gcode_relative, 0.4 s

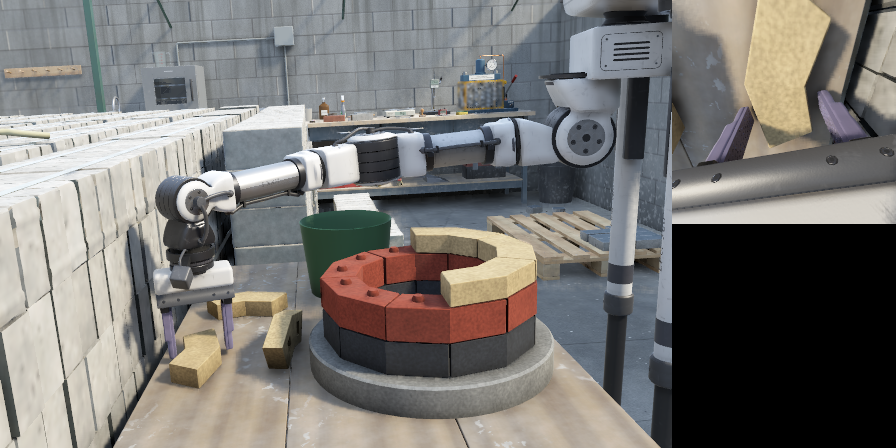R 833 336 21, 0 0 -100, 89 46 0, 72. Base. Camera 455 1151 389, 19 -96 -22, -98 -18 -5

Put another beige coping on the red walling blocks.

G91 G1 X-0.1 Y0.0 Z-2.1 A0.0 B0.0 C0.0 S36.9
